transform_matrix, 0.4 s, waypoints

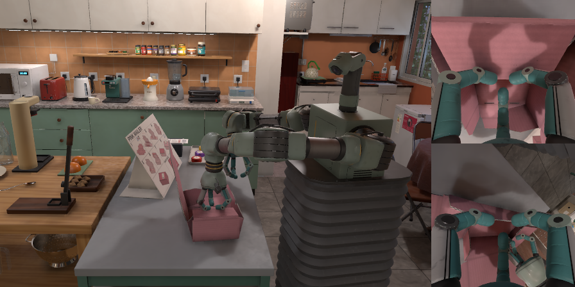R 389 -131 118, 2 51 -86, 0 86 51, 30, tips 0 -23 133, 20 11 133, -19 11 132. L 514 27 75, 1 1 -100, 87 50 2, 22, tips 0 19 132, 16 -9 131, -17 -9 132. Base. Camera 719 1150 693, -18 -93 -31, -98 18 2
right matrix: -1.000 -0.004 0.018 0.389 0.006 0.862 0.507 -0.131 -0.018 0.507 -0.862 0.118; gripper: 0.030; thumb: 0.000 -0.023 0.133; index: 0.020 0.011 0.133; middle: -0.019 0.011 0.132
left matrix: -0.496 0.868 0.013 0.514 0.868 0.496 0.008 0.027 0.000 0.015 -1.000 0.075; gripper: 0.022; thumb: 0.000 0.019 0.132; index: 0.016 -0.009 0.131; middle: -0.017 -0.009 0.132
base: 0.000 0.000 0.000

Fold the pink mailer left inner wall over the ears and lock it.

right matrix: -0.992 -0.007 0.124 0.462 0.022 0.973 0.230 -0.124 -0.123 0.231 -0.965 0.116; gripper: 0.036; thumb: 0.000 -0.026 0.133; index: 0.022 0.013 0.133; middle: -0.023 0.013 0.132
left matrix: -0.497 0.868 0.012 0.515 0.868 0.497 0.008 0.030 0.001 0.014 -1.000 0.071; gripper: 0.031; thumb: 0.000 0.025 0.136; index: 0.022 -0.012 0.136; middle: -0.017 -0.010 0.132
